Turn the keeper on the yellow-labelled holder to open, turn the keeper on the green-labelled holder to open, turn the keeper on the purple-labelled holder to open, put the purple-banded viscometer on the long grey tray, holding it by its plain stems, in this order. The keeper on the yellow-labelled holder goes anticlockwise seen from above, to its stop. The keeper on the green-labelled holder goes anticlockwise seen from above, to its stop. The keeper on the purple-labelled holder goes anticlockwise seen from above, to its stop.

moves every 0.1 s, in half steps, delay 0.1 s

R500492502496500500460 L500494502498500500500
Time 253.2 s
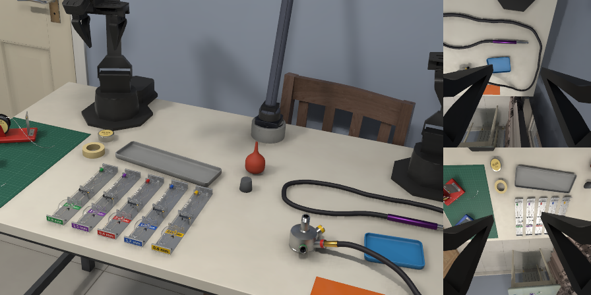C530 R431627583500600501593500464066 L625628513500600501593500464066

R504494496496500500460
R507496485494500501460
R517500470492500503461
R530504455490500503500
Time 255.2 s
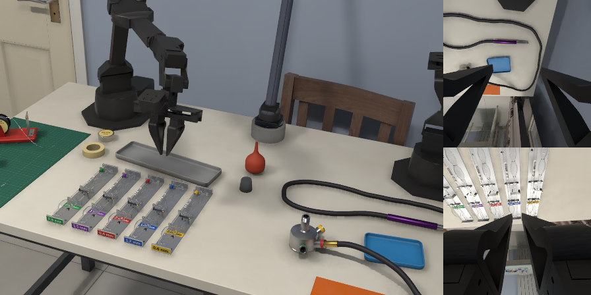C530 R473672524484594470592503462012 L625628513500600501593500464066

R547586444482500506500
R538576456484498503500
R527566469
R516556480492498501500
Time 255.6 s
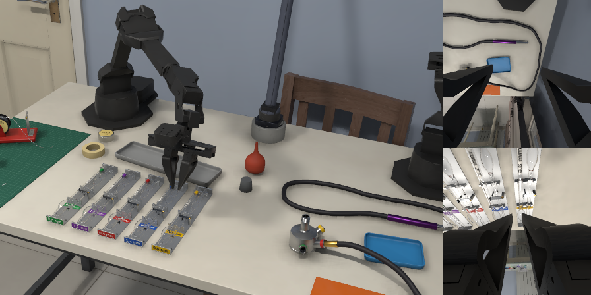C530 R479687517482592464592504462012 L625628513500600501593500464066

R509546489
R503534494
R504518496
hold
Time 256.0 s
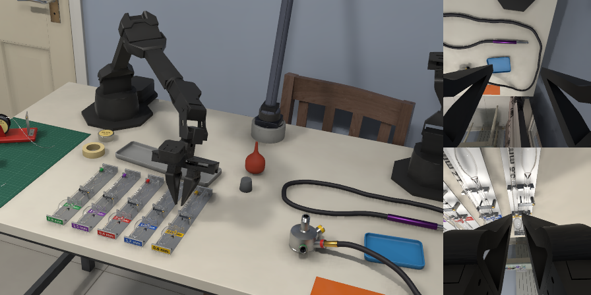C530 R480695516481591463592504462012 L625628513500600501593500464066

hold
hold
R504492498
R505494493
R509496487494500499500
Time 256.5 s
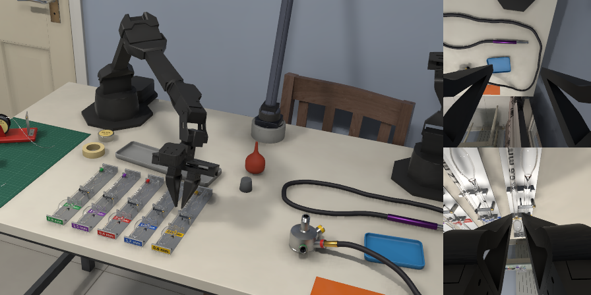C530 R480696516481591464592504462012 L625628513500600501593500464066

R509500485
R511500483
R507502487494498501500
R505502493496498500487
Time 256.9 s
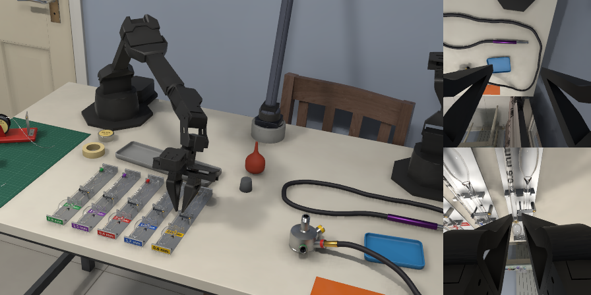C530 R481699515481591463592504462012 L625628513500600501593500464066

R506498495
hold
hold
R502490496498496500500
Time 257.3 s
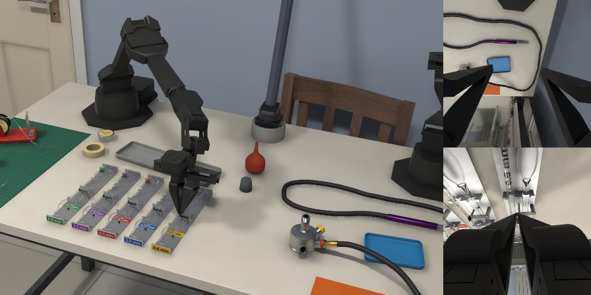C530 R481699515481591463592504462002 L625628513500600501593500464066

R501470490496486498500
R503452484493470495500
R506448477493444493500
R508450473495420492500
R511468471497402494500
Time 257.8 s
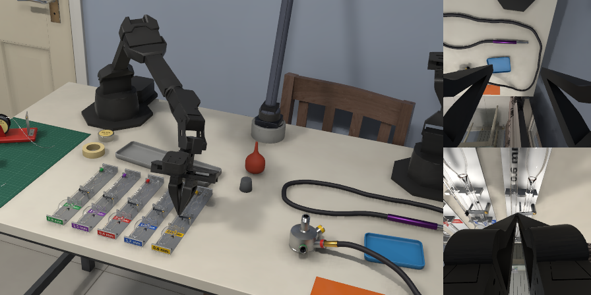C530 R481700514488592462598506482001 L625628513500600501593500464066

R515484468499394494500
R518488472501392492500
R520490476503390492500
R522490478505392491500
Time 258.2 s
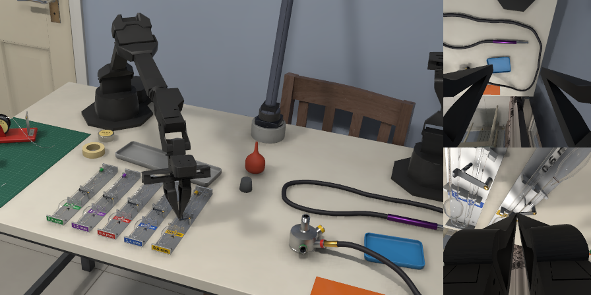C530 R482700511511593466591505542001 L625628513500600501593500464066

R522488482505396491500
R521488486503408494500
R519488490501420494500
R515488493501442494500
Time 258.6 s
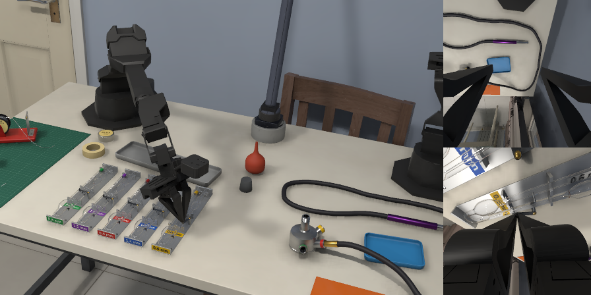C530 R485701509529594481553501585001 L625628513500600501593500464066

R512486495500460496500
R508486495500478496500
hold
R506488497
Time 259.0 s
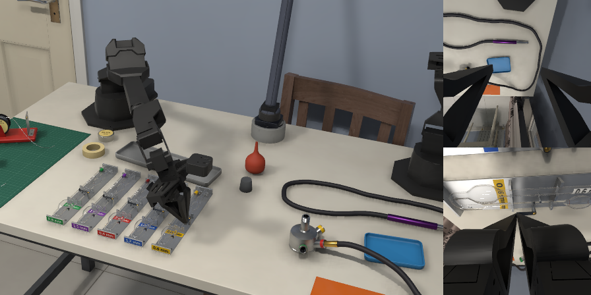C530 R486701509533594490534498594001 L625628513500600501593500464066

hold
hold
R506488495496496498512
hold
hold
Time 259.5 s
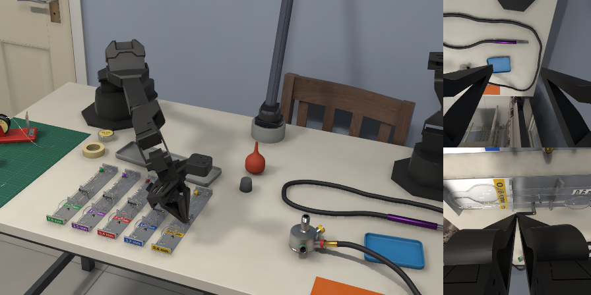C530 R486701509534594490532498595006 L625628513500600501593500464066

R506482495
R506476495
R507444491490500497500
R505410489486502495500
R489396493486514497500
R466386501490528499500
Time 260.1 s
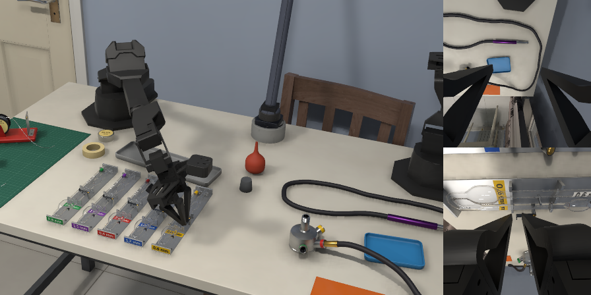C530 R486701509533594490533498595013 L625628513500600501593500464066

R427392519496552502500
R391406534505574506500
R366418546509590509500
R352428556511598511500
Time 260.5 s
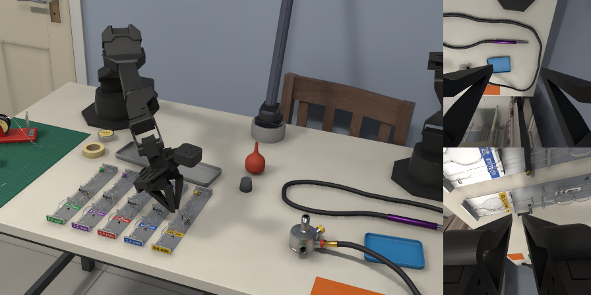C530 R475693513526595486559495581013 L625628513500600501593500464066

R349436560511600511500
R345444564513600513500
R346452568515600513500
R348460572517600514500
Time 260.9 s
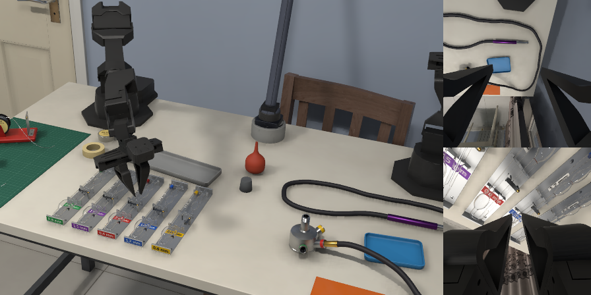C530 R452691523511599488593494536013 L625628513500600501593500464066

R354468570517598514500
R363476565515594515500
R383484557511578511500
R406492547509558509500
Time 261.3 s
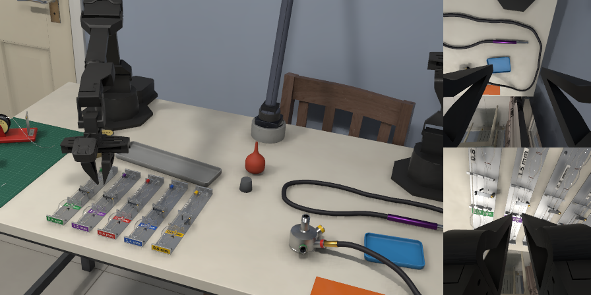C530 R430692535499600499598501483013 L625628513500600501593500464066

R434508530505534506500
R459520516500518504500
R480518504
hold
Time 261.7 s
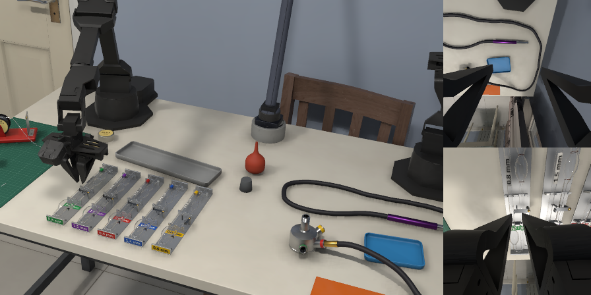C530 R420696540496600504593506464013 L625628513500600501593500464066

R496504498
R496498500500500500500
hold
hold
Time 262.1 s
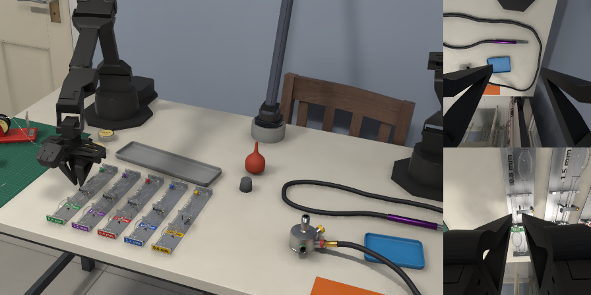C530 R419697540496600504593506463013 L625628513500600501593500464066

R498502498
R498508496
R498512496
R498514496
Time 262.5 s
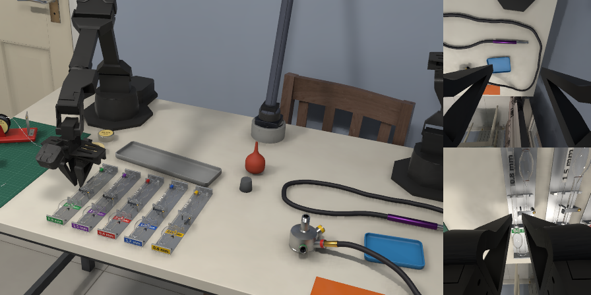C530 R419698540496600505593506463013 L625628513500600501593500464066

R498510496498500498500
R500508496498500498487
hold
hold
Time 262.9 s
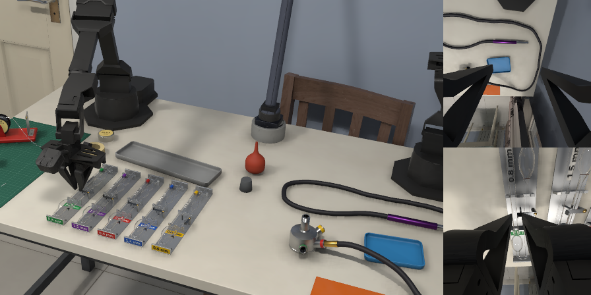C530 R420700539496600504593505463006 L625628513500600501593500464066

hold
R498498498500498500500
R497496494500488500500
R497492490500474500500
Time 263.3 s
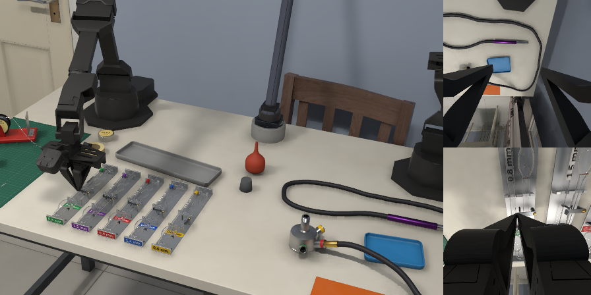C530 R420700539496600504594505465001 L625628513500600501593500464066

R501492484500446500500
R504490478502420498500
R508492473502400498500
R512492473504392498500
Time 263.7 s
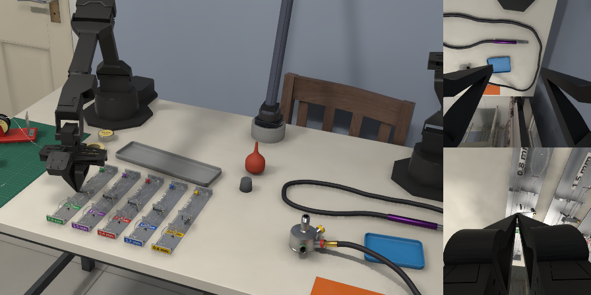C530 R420700537496600504600504502001 L625628513500600501593500464066

R516492472502388498500
R520490476504388498500
R522490478504388496500
R524490482504392496500
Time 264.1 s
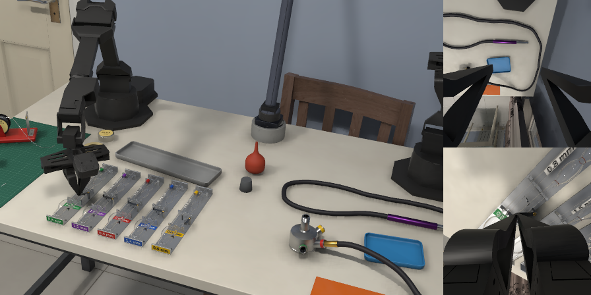C530 R422700533495600504580501560001 L625628513500600501593500464066

R523490486502404496500
R521490490502418498500
R517490492500440498500
R513490493500458498500
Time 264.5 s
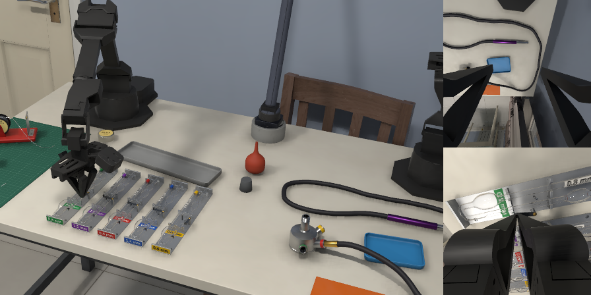C530 R424700532495600503543499590001 L625628513500600501593500464066

R510490495500476500500
hold
R506490495498494500500
hold
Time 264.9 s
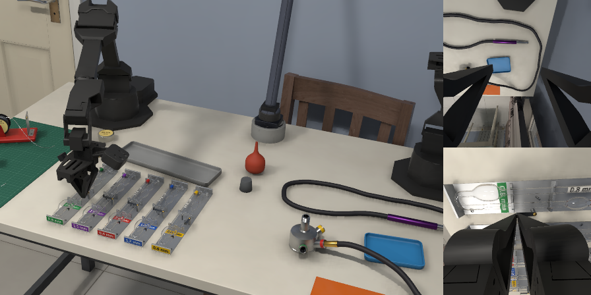C530 R425700532495600504534498594001 L625628513500600501593500464066

hold
R506490495498496500512
hold
hold
hold
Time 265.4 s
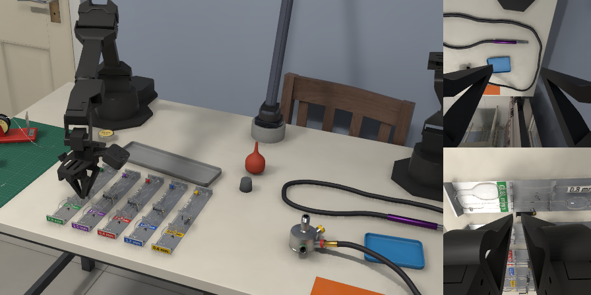C530 R425700532495600504533498594013 L625628513500600501593500464066

R503486494
R503462490490498499500
R503436484484502499500
R502424482482516500500
R505418484482536500500
R509422487484564501500
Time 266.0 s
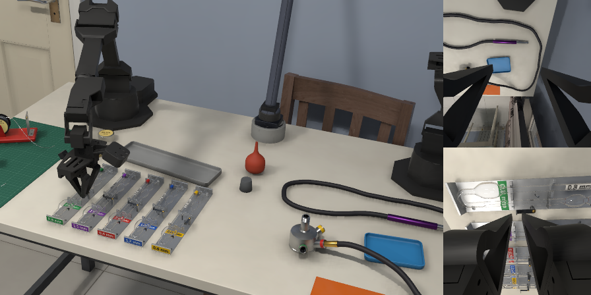C530 R425697532495600502540500592013 L625628513500600501593500464066

R515426489484586501500
R521430492484602501500
R528436493484608501500
R532444497486612501500
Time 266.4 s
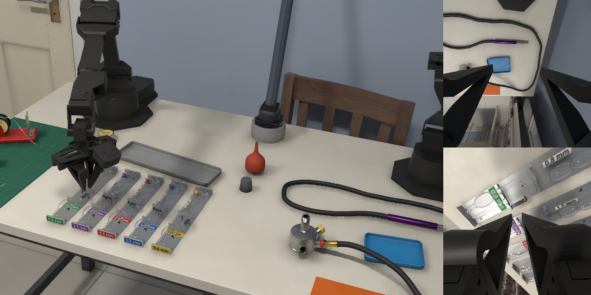C530 R427694532495600503577502564013 L625628513500600501593500464066

R534454501486612499500
R534458499484612499500
R532466497484608499500
R526490500490594501500
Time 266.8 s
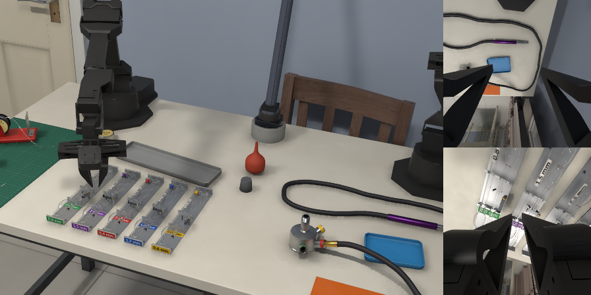C530 R432694533495600503600505497013 L625628513500600501593500464066

R518510502494576501500
R512514501496548500500
R508514501
hold
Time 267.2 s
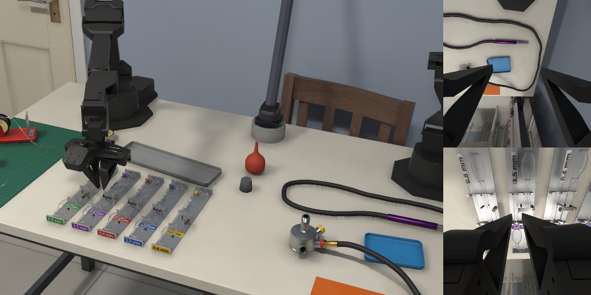C530 R434696534495600503593506464013 L625628513500600501593500464066

R506502499500502498500
hold
hold
R504502496
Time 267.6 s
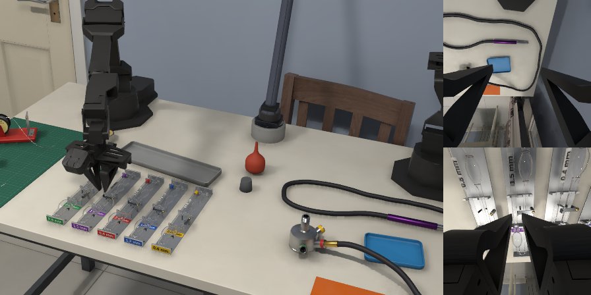C530 R435697534495600504593506463013 L625628513500600501593500464066

R504508496
R503514494
R503514494
R504512496
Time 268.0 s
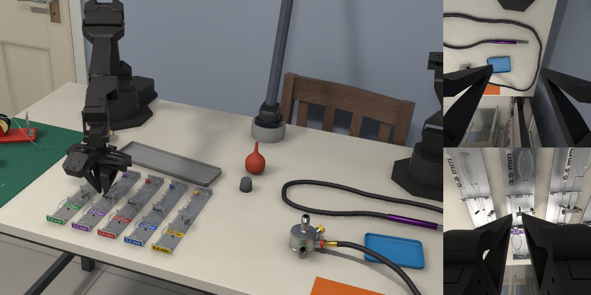C530 R435699534496600504593506463013 L625628513500600501593500464066

R504508498498500500487
hold
hold
hold
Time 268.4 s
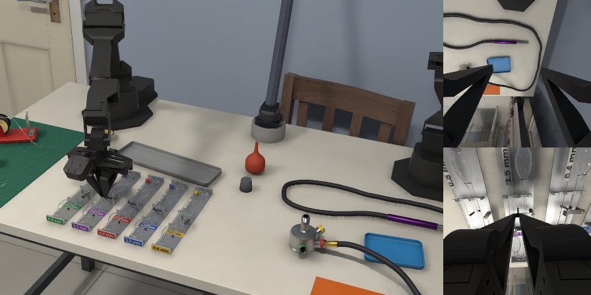C530 R435700533496600503593505463006 L625628513500600501593500464066

R500498500500500500500
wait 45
R500498500500498500500
R500494496500486500500
R501490490500470498500
R501490484502442498500
R502490476502418498500
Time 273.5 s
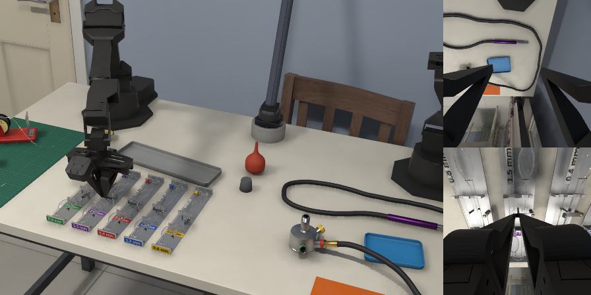C530 R435700533496600504597505476007 L625628513500600501593500464066

R503490470502400498500
R507490465500392496500
R511490461498388496500
R523490470499388494500
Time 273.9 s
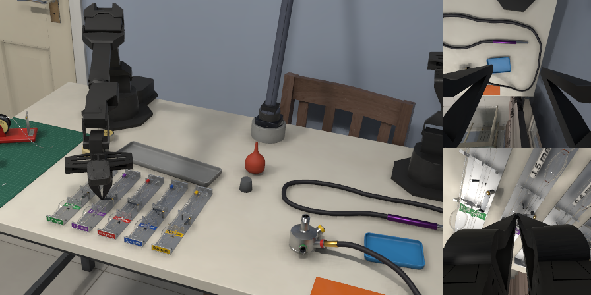C530 R435700529495600504594503533001 L625628513500600501593500464066

R526490478502390496500
R526490482502392496500
R527490486502404496500
R525490490502418498500
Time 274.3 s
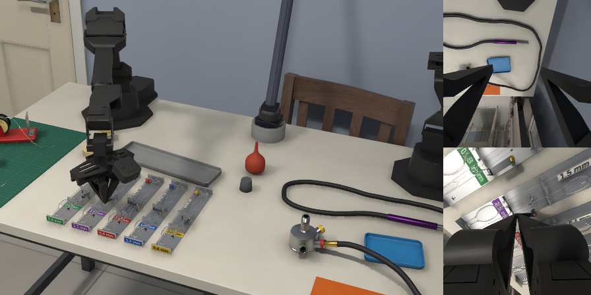C530 R438700527495600503559501580001 L625628513500600501593500464066

R521490492502440498500
R518490494500458498500
R514490497500476498500
hold
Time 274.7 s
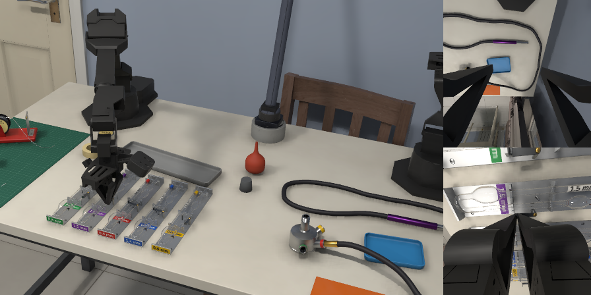C530 R440700526495600503536499593001 L625628513500600501593500464066

hold
R510490497498494500512
hold
hold
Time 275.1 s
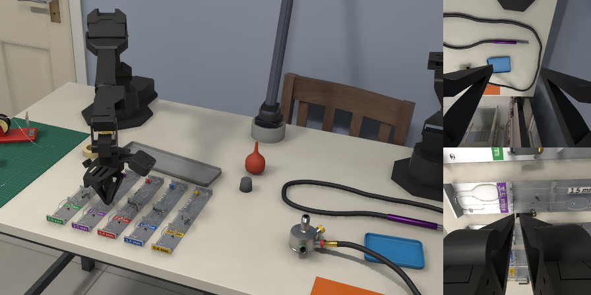C530 R440701526495600503533499594013 L625628513500600501593500464066

hold
R503472494494500499500
R505444489488500497500
R505424486484508497523
R505414486484526497500
R503412492484552497500
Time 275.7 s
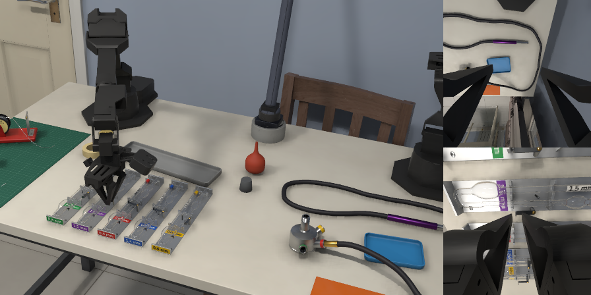C530 R441698526495600502537500593022 L625628513500600501593500464066

R498420504486578499500
R493428513484596501500
R486436519484606501500
R482448526486612499500
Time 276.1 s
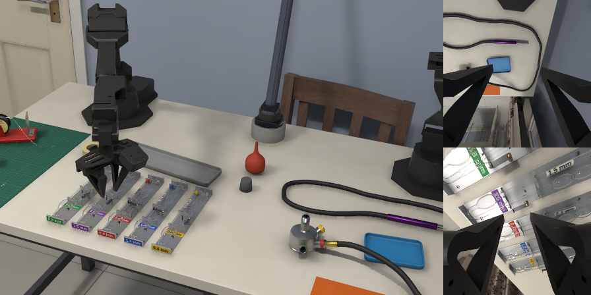C530 R440694528494600502577503564036 L625628513500600501593500464066

R482458528486612499500
R485466530486614497500
R490476527486612497500
R494482523488604497500
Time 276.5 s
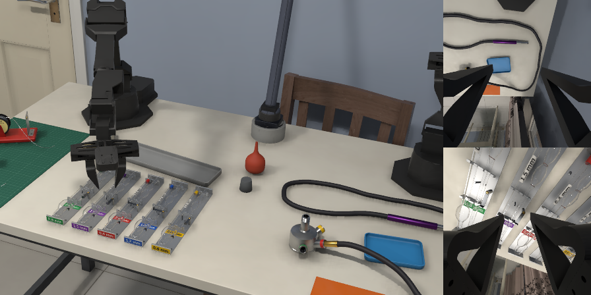C530 R438694534494600503600505505036 L625628513500600501593500464066

R497486514488588497500
R499494508492562499500
R498506504496536498500
R500508502498516500500
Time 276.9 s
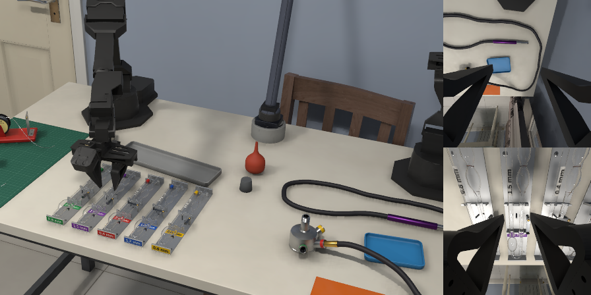C530 R437697537495600504594506465036 L625628513500600501593500464066

R500506500
hold
R500500500
hold
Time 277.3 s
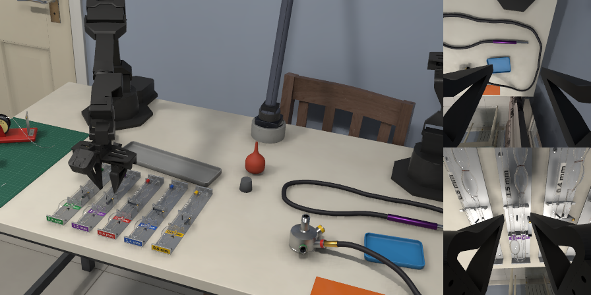C530 R437699537495600504593506463036 L625628513500600501593500464066

R500498500
R502502500
R502508500
R502516500
R500518500
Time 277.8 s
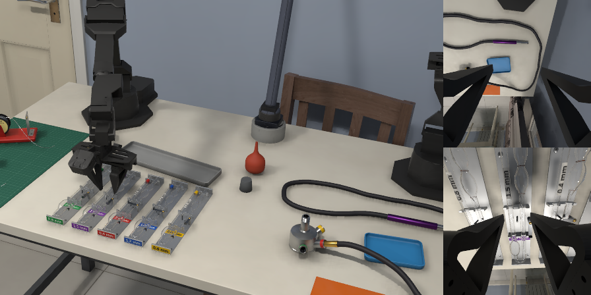C530 R437700537495600504593506463036 L625628513500600501593500464066

R500518500
R500514500
R502510500
R502506500
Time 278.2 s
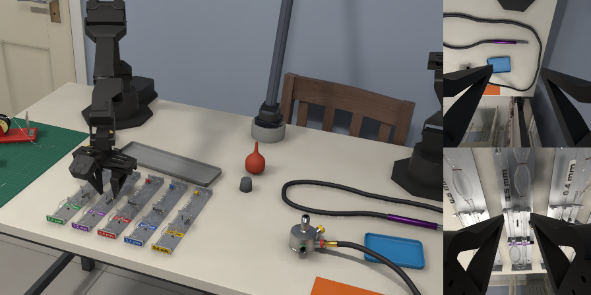C530 R437703537495600504593506463036 L625628513500600501593500464066

hold
hold
hold
hold
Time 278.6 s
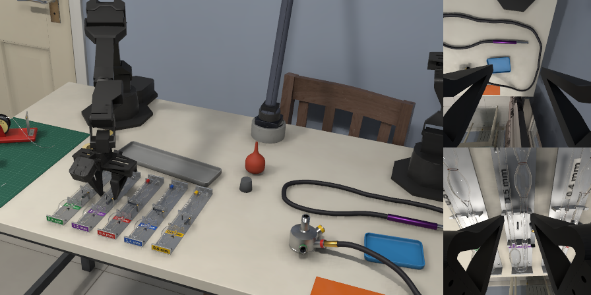C530 R437704537495600504593506463036 L625628513500600501593500464066

R502496498500500498495
hold
hold
hold
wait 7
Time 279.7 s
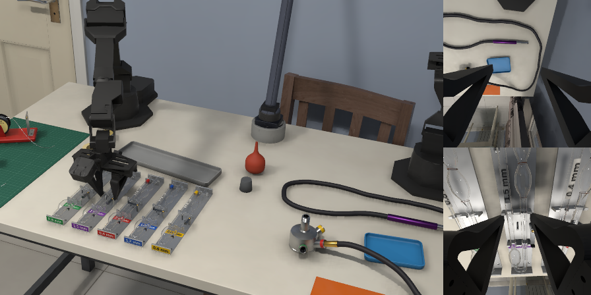C530 R437704537496600504593505463035 L625628513500600501593500464066

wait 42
R500496498498500500500
hold
hold
R502496500498500500495
hold
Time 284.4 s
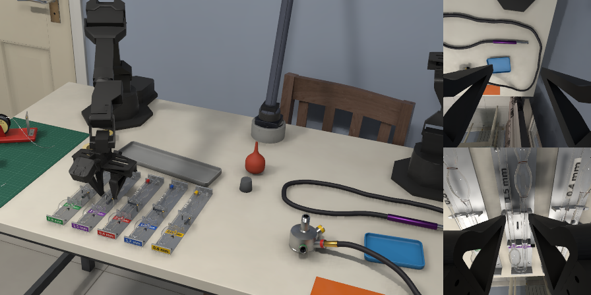C530 R437704537496600504593505463031 L625628513500600501593500464066

hold
R502494500498500500495
hold
R502494500500500500495
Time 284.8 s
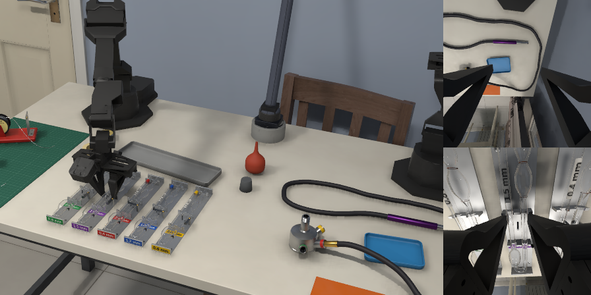C530 R437704537496600504593505464025 L625628513500600501593500464066

hold
R502490498498500500500
R500474496496500498500
R499458494494500499505
R501446488492500499500
R501432486490500499500
R501418484
R503404486
R507396489486502499500
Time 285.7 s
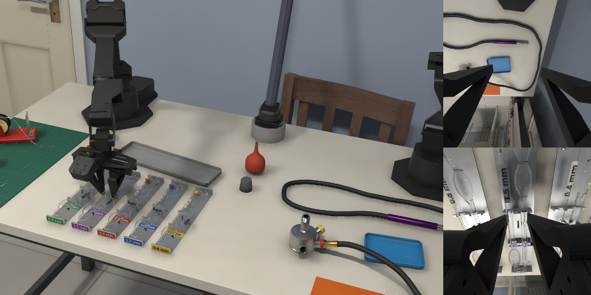C530 R437701537496600505593506464025 L625628513500600501593500464066

R516396505486498499500
R533404531490486499500
R547416556492468499500
R559432573494444499500
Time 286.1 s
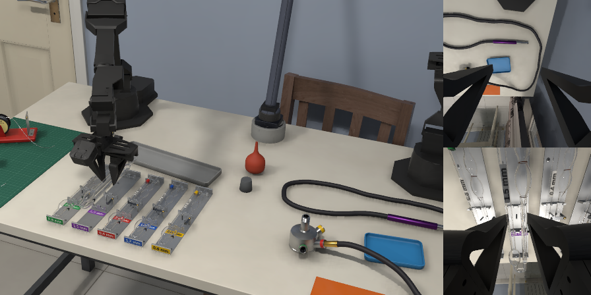C530 R439692540495600503594505466025 L625628513501600501593500464066

R567442578494426497500
R573452578492416497500
R576460579491412495500
R578468581493410495500
